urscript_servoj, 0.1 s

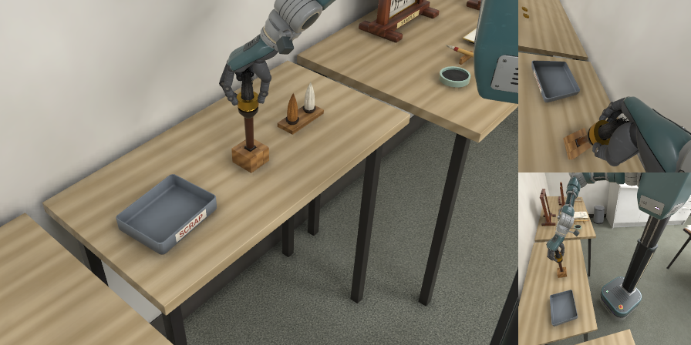R joints 69 61 -104 102 37 -35 58, 528 -225 177, -1 0 -100, 97 24 -1, 38, tips 15 20 124, 24 73 125, 6 74 125, -10 42 56, -22 42 51. Torso joints 842. Base. Camera 129 788 892, 27 -71 -65, -94 -33 -3
servoj([1.2087, 1.0633, -1.8151, 1.7849, 0.6417, -0.6093, 1.0063])
rq_move(153)
set_thumb([0.015, 0.020, 0.124])
set_index([0.024, 0.073, 0.125])
set_middle([0.006, 0.074, 0.125])
set_ring([-0.010, 0.042, 0.056])
set_little([-0.022, 0.042, 0.051])
set_torso([0.842])
set_base([0.000, 0.000, 0.0000])

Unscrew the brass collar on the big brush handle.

servoj([1.3374, 1.0539, -1.9730, 1.7154, 0.9507, -0.4059, 0.5704])
rq_move(193)
set_thumb([0.016, 0.045, 0.117])
set_index([0.023, 0.061, 0.122])
set_middle([0.006, 0.061, 0.121])
set_ring([-0.010, 0.043, 0.056])
set_little([-0.021, 0.042, 0.051])
set_base([0.000, 0.000, -0.0002])
